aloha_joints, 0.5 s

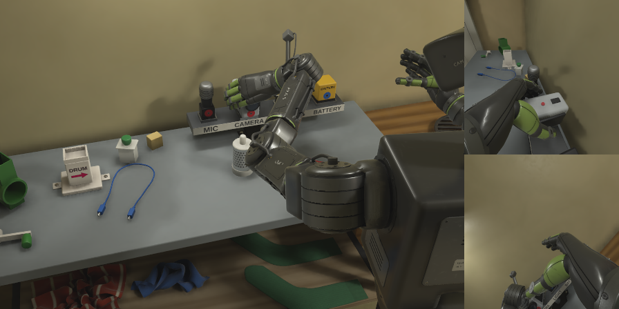R joints 17 16 -14 119 28 -27 88, 539 -76 290, 41 90 17, 90 -43 10, 96, tips 15 -12 123, 21 106 124, 4 106 125, -13 107 122, -28 104 102. L joints 61 12 -42 59 -14 -96 131, 706 282 141, 66 15 -74, 17 -98 -4, 83, tips 15 3 124, 21 -95 126, 4 -95 126, -12 -96 122, -28 -96 106. Torso joints 391. Base. Camera -579 430 926, 79 -7 -61, -9 -100 0
[1.066, 0.204, -0.727, 1.024, -0.238, -1.672, 2.284, 0.86, 0.015, 0.003, 0.124, 0.021, -0.095, 0.126, 0.004, -0.095, 0.126, -0.012, -0.096, 0.122, -0.028, -0.096, 0.106, 0.295, 0.276, -0.252, 2.070, 0.492, -0.479, 1.543, 1.00, 0.015, -0.012, 0.123, 0.021, 0.106, 0.124, 0.004, 0.106, 0.125, -0.013, 0.107, 0.122, -0.028, 0.104, 0.102, 0.391, 0.000, 0.000, 0.000]

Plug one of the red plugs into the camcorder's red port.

[1.077, 0.247, -0.745, 1.144, -0.199, -1.760, 2.255, 0.86, 0.015, 0.002, 0.124, 0.021, -0.096, 0.125, 0.004, -0.095, 0.126, -0.013, -0.096, 0.122, -0.028, -0.096, 0.107, 0.295, 0.275, -0.252, 2.071, 0.491, -0.480, 1.543, 1.00, 0.015, -0.012, 0.123, 0.021, 0.106, 0.124, 0.004, 0.106, 0.125, -0.013, 0.107, 0.122, -0.028, 0.104, 0.102, 0.391, 0.000, 0.000, 0.000]
